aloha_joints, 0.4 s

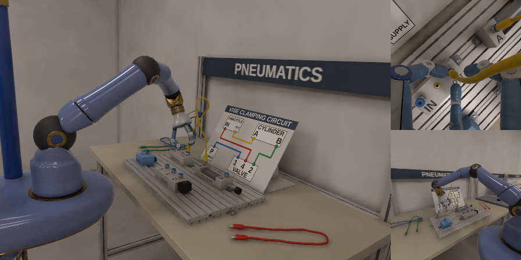R joints 1 52 49 78 -63 82 -145, 591 154 105, 18 -41 -90, -92 -40 0, 28, tips 0 -22 133, 19 11 133, -19 11 133. Torso joints 525. Base. Camera 5 -887 461, 49 84 -23, 87 -50 6
[0.010, 0.899, 0.855, 1.365, -1.093, 1.431, -2.528, 0.20, 0.000, -0.022, 0.133, 0.019, 0.011, 0.133, -0.019, 0.011, 0.133, 0.525, 0.000, 0.000, 0.000]

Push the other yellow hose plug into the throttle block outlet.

[0.084, 0.905, 0.907, 1.356, -1.018, 1.385, -2.593, 0.20, 0.000, -0.022, 0.133, 0.019, 0.011, 0.132, -0.019, 0.011, 0.133, 0.525, 0.000, 0.000, 0.000]
